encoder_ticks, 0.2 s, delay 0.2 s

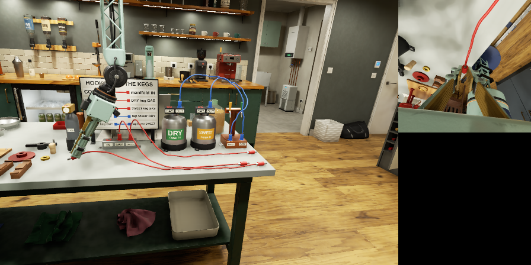R joints -41 51 130 27 28 -7, 299 335 102, -47 -13 -87, 35 -94 -5, 17. Torso joints 225. Camera 613 -580 497, 18 93 -33, 98 -18 5
1576,2626,3527,2353,2369,1974,17,225

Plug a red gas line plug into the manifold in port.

1507,2563,3570,2265,2261,1973,0,225
